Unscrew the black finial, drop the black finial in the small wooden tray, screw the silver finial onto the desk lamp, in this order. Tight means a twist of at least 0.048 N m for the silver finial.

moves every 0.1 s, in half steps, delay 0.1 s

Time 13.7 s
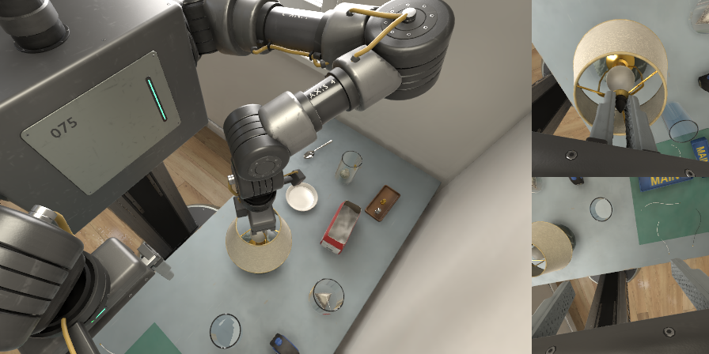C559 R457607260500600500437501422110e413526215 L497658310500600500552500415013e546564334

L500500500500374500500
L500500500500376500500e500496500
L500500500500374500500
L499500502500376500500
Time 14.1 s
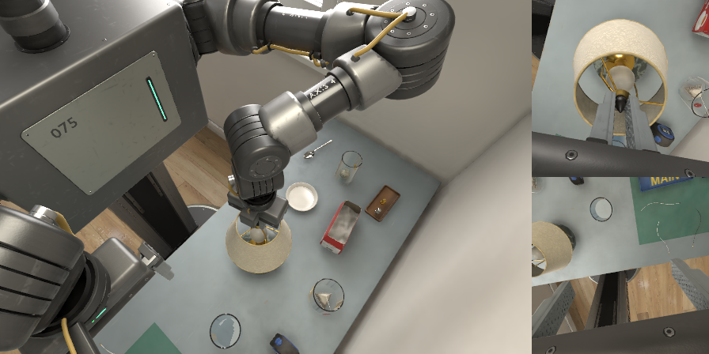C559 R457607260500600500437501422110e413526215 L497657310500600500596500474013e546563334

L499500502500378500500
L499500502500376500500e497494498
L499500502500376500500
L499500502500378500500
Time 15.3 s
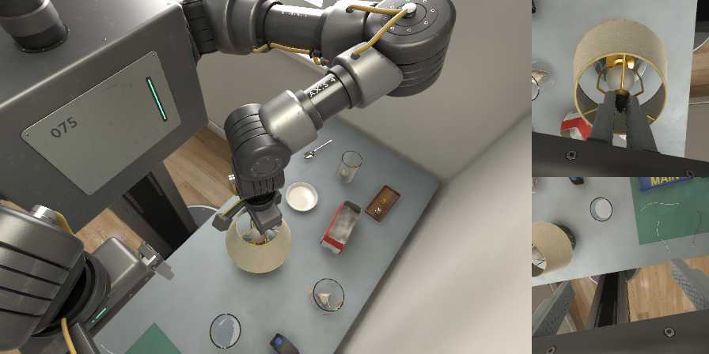C559 R457607260500600500437501422110e413526215 L497657310500600500427500568013e546562334

L500500500500378500500
L500500500500386500500e498496499
L500500500500424500500
L500500500500468500500
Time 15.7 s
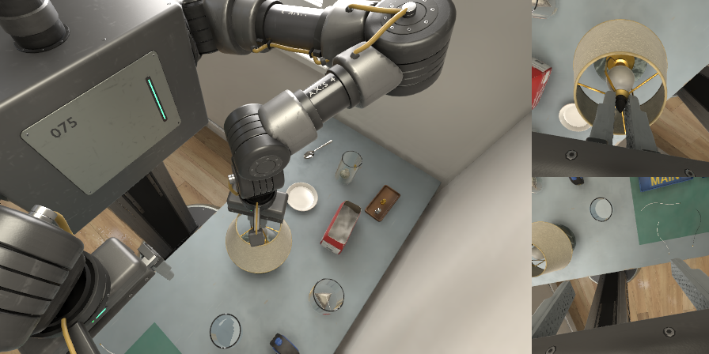C559 R457607260500600500437501422110e413526215 L497657310500600500401500511013e546562334

hold
hold
L500500500500500500515
L500500500500500500508
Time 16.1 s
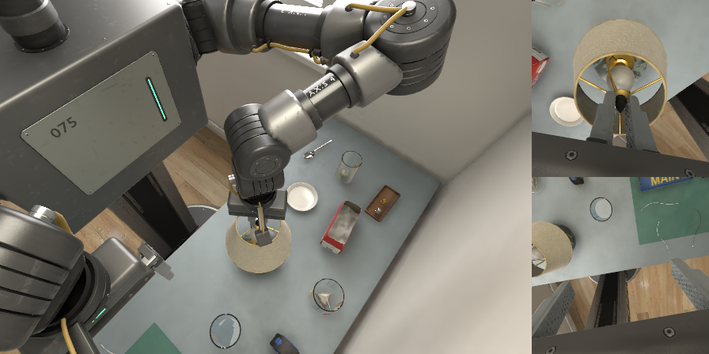C559 R457607260500600500437501422110e413526215 L497657310500600500400500510014e546562334

hold
hold
L499500502500508500500
L499500502500550500500
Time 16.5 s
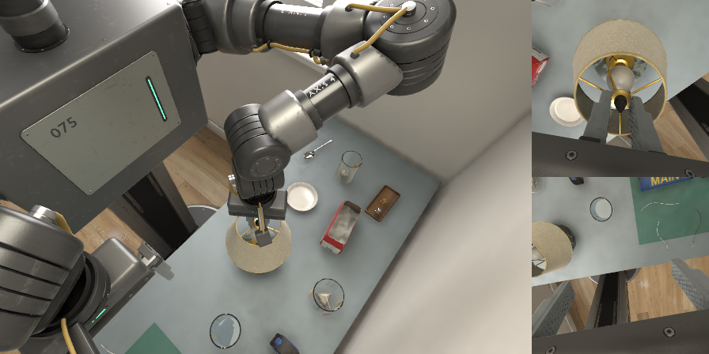C559 R457607260500600500437501422110e413526215 L497657310500600500401500515021e546562334

L500500500500596500500
L500500500500624500500e500500500
L500500500500630500500
L500500500500630500500
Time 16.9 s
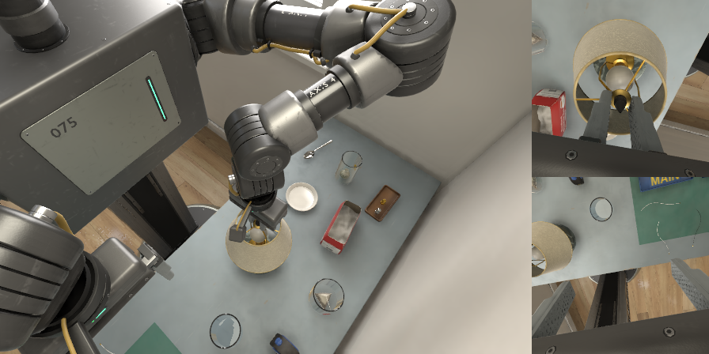C559 R457607260500600500437501422110e413526215 L497657310500600500445500583021e546562334

L500500500500628500500e500500500
L500500500500628500500
L500500500500630500500
L500500500500632500500
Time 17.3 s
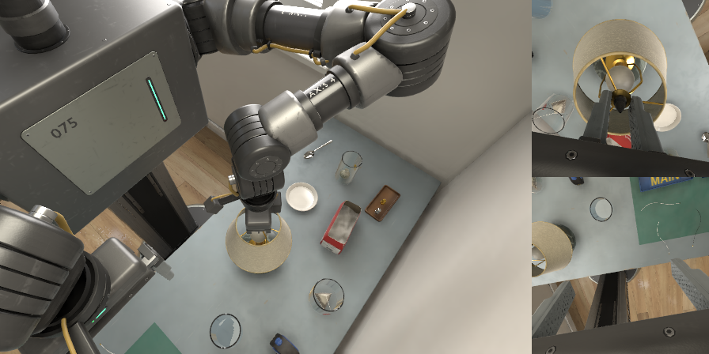C559 R457607260500600500437501422110e413526215 L497657310500600500530500595021e546563334

L500500500500630500500e500498500
L500500500500630500500
L499500502500630500500
L499500502500630500500
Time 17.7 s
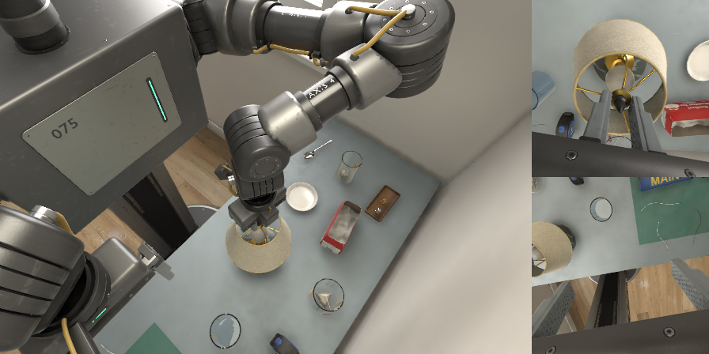C559 R457607260500600500437501422110e413526215 L497657310500600500589499546021e546563334

L500500500499630502500e501498503
L500500500499632502500
L500500500500630500500
L500502500500630500500
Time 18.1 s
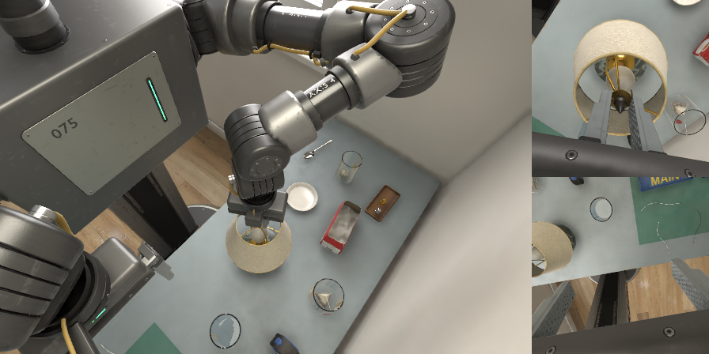C559 R457607260500600500437501422110e413526215 L497658310500600500591500460021e546563334

L500500500500630500500
L500500500500630500500e502498501
L500500500500630500500
L500500500500630500500
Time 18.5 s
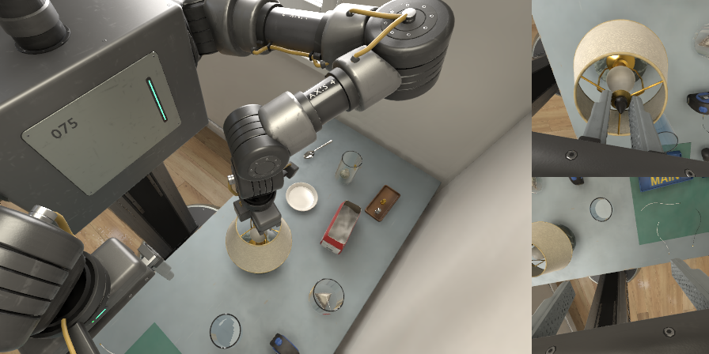C559 R457607260500600500437501422110e413526215 L497658310500600500515500401021e546564334

L500500500500622500494
L500500500500582500500
L500500500
L500500500500506500500
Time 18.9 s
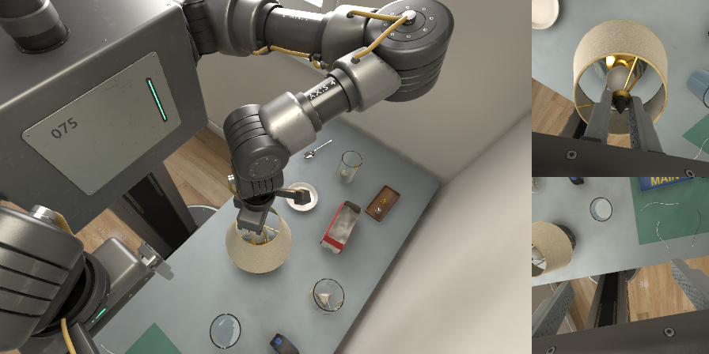C559 R457607260500600500437501422110e413526215 L497658310500600500468500405015e547565334

L500500500500500500495
hold
L500500500500492500496
L500500500500450500500e498492499
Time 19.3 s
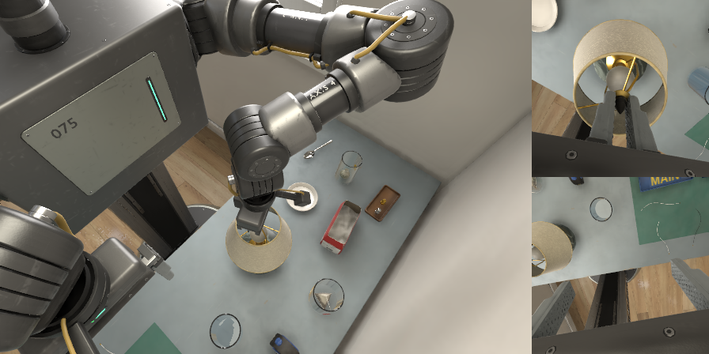C559 R457607260500600500437501422110e413526215 L497658310500600500469500405013e547565334

L500500500500404500496
L500498500500376500504
L500498500500370500500
L500498500500370500500e500496500
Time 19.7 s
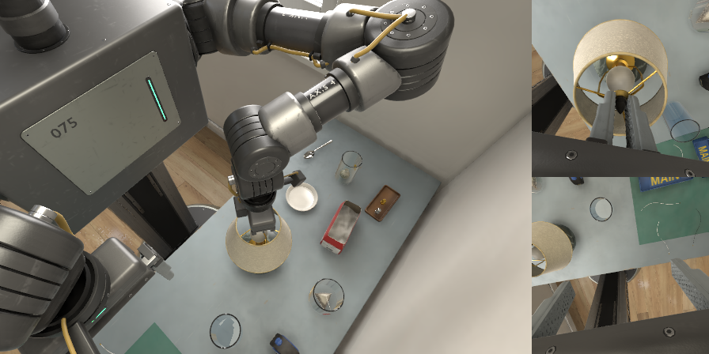C559 R457607260500600500437501422110e413526215 L497658310500600500552500415013e547564334

L500498500500370500500
L500498500500370500500e497492501
L500498500500370500500
L500498500500370500500
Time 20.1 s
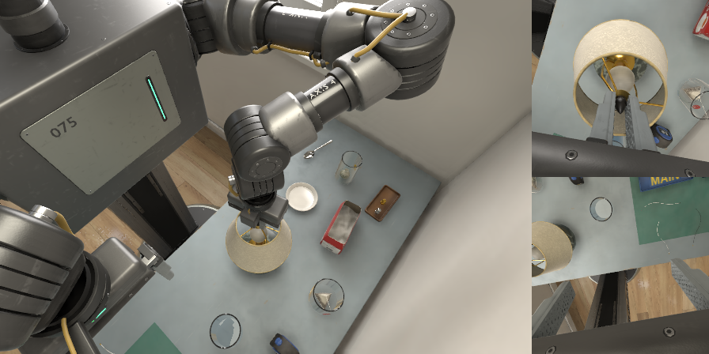C559 R457607260500600500437501422110e413526215 L497658310500600500597500477013e546563334

L500498500500370500500
L500498500500370500500e497494498
L500498500500370500500
L500498500501370498500
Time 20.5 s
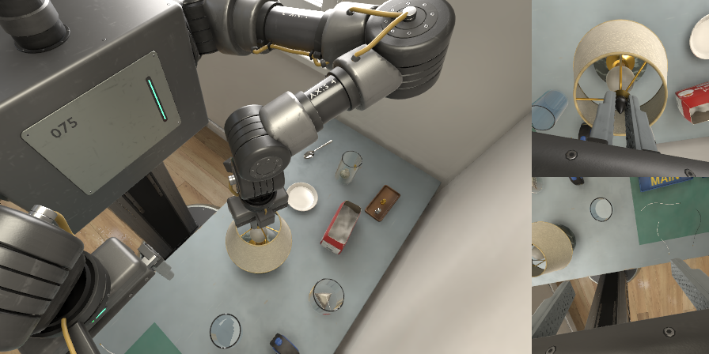C559 R457607260500600500437501422110e413526215 L497658310500600500571500570013e546563334

L500498500501372498500
L500498500500368500500e497492501
L500498500500370500500
L500498500500370500500
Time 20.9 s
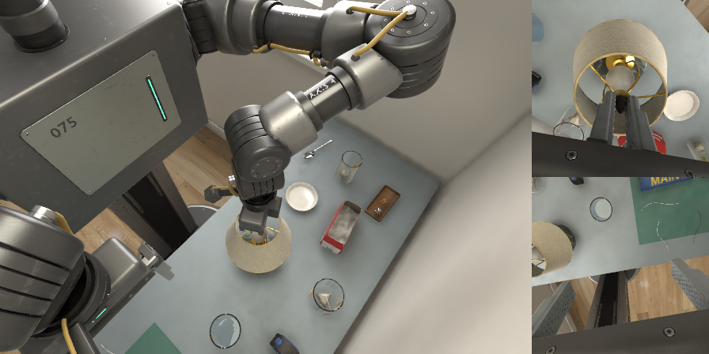C559 R457607260500600500437501422110e413526215 L497658310500600500491500600013e546562334

L500498500501368498500
L500496500500368500500e497494501
L500496500500370500500
L500496500500370500500
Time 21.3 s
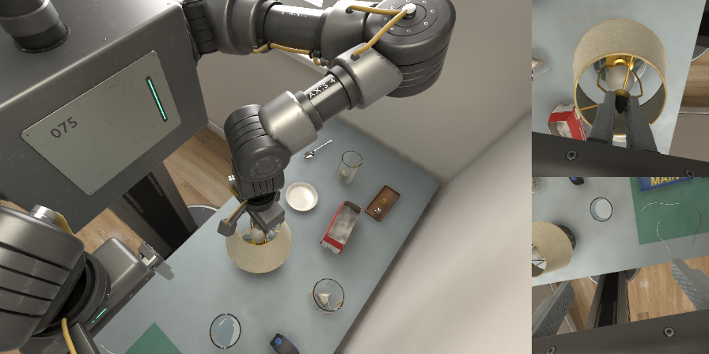C559 R457607260500600500437501422110e413526215 L497658310500600500422500563013e546562334

L500496500500378500500
L500496500500418500500
L500496500500466500500
hold
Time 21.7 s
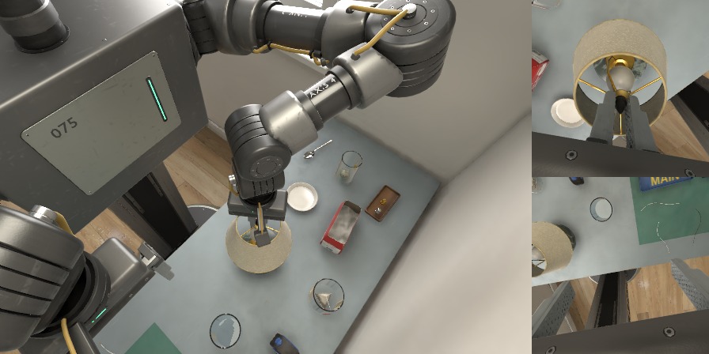C559 R457607260500600500437501422110e413526215 L497658310500600500401500510013e546563334

hold
L500496500500500500515
L500496500500500500508
hold
hold
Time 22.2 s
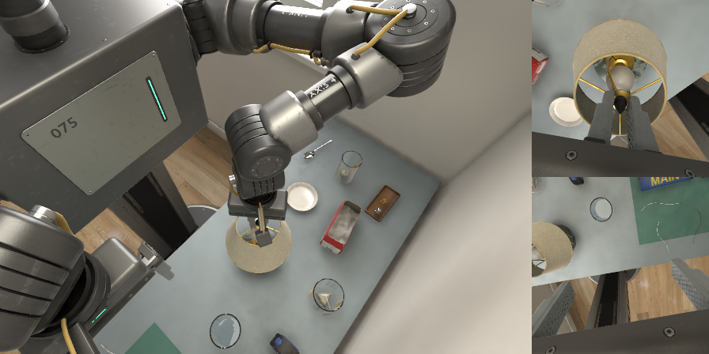C559 R457607260500600500437501422110e413526215 L497657310500600500401500510021e546562335

L499500502500508500500
L499502502500550500500e497494498
L499502502500596500500
L500500500500624500500
